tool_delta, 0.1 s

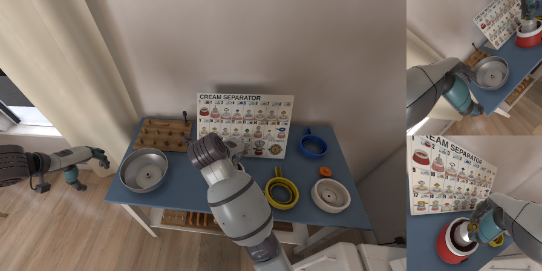R 65 646 407, 3 100 3, 74 -4 67, 23, tips 21 36 153, 34 79 155, 8 80 154. L -422 590 339, 0 100 0, -42 0 -91, 76, tips 21 -9 153, 34 -106 154, 9 -106 154. Base. Camera 810, -4 76 65, 100 6 0

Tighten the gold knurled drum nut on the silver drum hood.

R500500500500500498498t500500499i501500500m500500499 L500500500500500500501t500500500i500500500m500500500 B500500500
